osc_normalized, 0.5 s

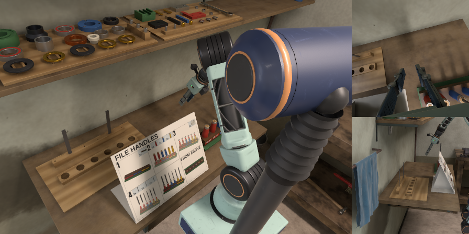R 558 -218 218, 43 5 -90, 13 -99 0, 36. Base. Camera -155 450 942, 57 -50 -65, -59 -80 9

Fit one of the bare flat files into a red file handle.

[0.146, 0.731, -0.127, 0.000, 0.000, 0.000, 0.47, 0.000, 0.000, 0.000]
